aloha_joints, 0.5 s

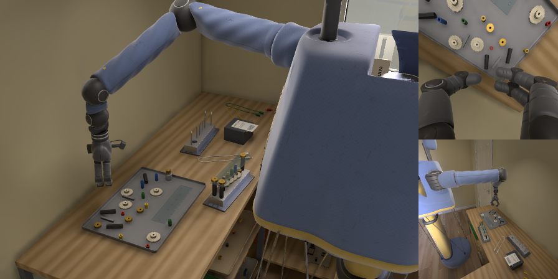R joints 96 21 -119 92 -63 5 42, 790 -69 166, -1 0 -100, -49 87 0, 24, tips 0 -24 159, 15 23 160, -15 23 160. Torso joints 850. Base. Camera -69 1045 1127, 32 -80 -50, -93 -38 1
[1.682, 0.365, -2.077, 1.614, -1.104, 0.084, 0.726, 0.16, 0.000, -0.024, 0.159, 0.015, 0.023, 0.160, -0.015, 0.023, 0.160, 0.850, 0.000, 0.000, 0.000]

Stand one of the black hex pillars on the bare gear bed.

[1.558, 0.321, -2.143, 1.499, -0.995, 0.018, 0.674, 0.16, 0.000, -0.024, 0.158, 0.015, 0.023, 0.160, -0.015, 0.023, 0.160, 0.848, 0.000, 0.000, 0.000]
